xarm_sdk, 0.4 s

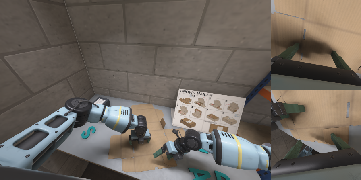R 311 -121 50, -11 53 -84, 19 -82 -54, 98. L 388 15 15, 0 0 -100, 21 -98 0, 110. Base. Camera 94 11 660, 81 9 -58, 11 -99 0
right.set_servo_cartesian([311.3, -121.4, 50.4, -147.2, -0.7, 12.8])
right.set_gripper_position(761)
left.set_servo_cartesian([388.3, 15.3, 14.8, 180.0, 0.0, 12.4])
left.set_gripper_position(849)
base.move(0.0, 0.0, 0.0)

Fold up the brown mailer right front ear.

right.set_servo_cartesian([311.5, -122.0, 60.1, -148.4, -0.1, 12.8])
right.set_gripper_position(760)
left.set_servo_cartesian([388.2, 16.3, 15.7, 180.0, 0.1, 12.4])
left.set_gripper_position(850)
